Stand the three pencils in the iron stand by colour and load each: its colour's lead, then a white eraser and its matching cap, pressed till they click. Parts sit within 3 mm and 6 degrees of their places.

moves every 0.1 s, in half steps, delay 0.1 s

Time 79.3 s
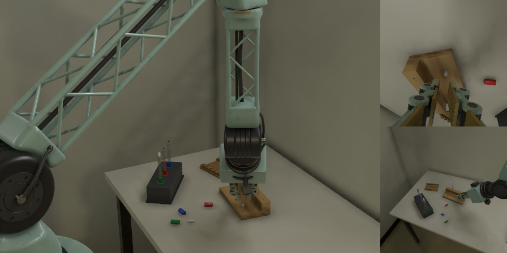C522 R531708623507577564401500510017e516525560

R500526503
R500518500
R500510500
R500506500
R500502500
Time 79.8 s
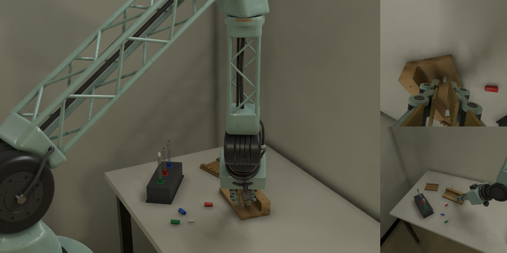C522 R531712623507577564401500510017e518530563

R500500500500500500483
hold
hold
hold
hold
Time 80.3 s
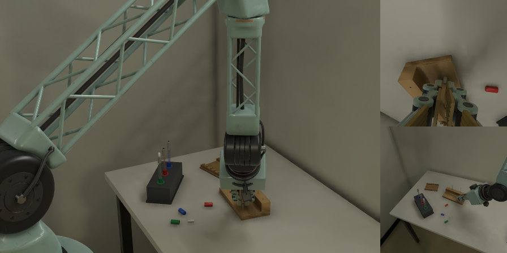C522 R531712623507577564401500510006e518530563

hold
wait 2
R500484500
R497466503500498500500
R478456514504488505500
R455458531507476508500
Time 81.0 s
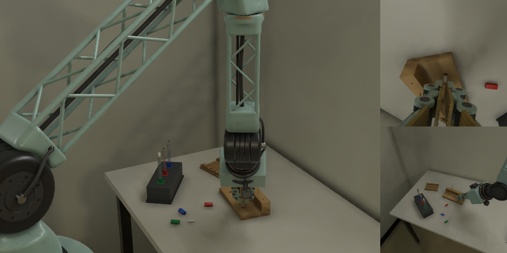C522 R531709623507576564400500510005e516527561

R433454545509466511500
R420446551509462511500
R414444554509460508500
R413444555508460506500
R414446557507460505500
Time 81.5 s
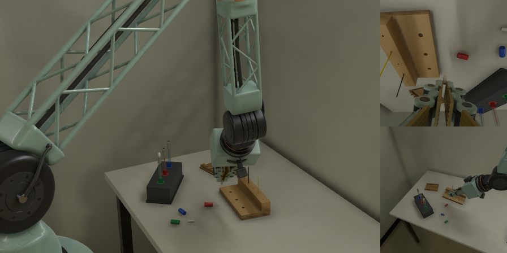C522 R514696634485573567401495484005e509519561

R414446557505460503500
R415450558506458500500
R415452558504458499500
R420456554503458497500
R424462553502460496500
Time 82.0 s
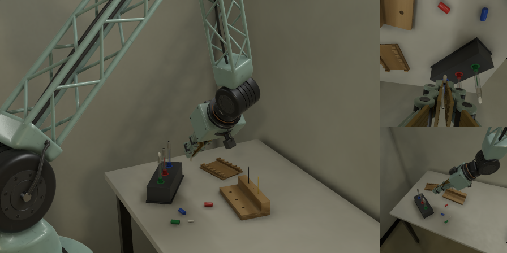C522 R493683649463571560413496451005e496513567

R432470549500460494500
R440478544498462494500
R454490535496466493500
R466500525495470491500
R481512514498482494500
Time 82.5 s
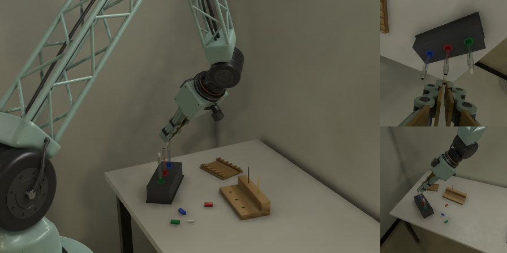C522 R476676661449575543435499424005e484511575

R494520505
R500516500
hold
hold
hold
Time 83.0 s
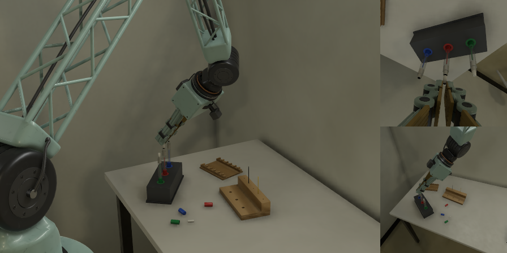C522 R474679662448577538441500419005e483514579

R498502501
R498506501
R498508501
R500510500
hold
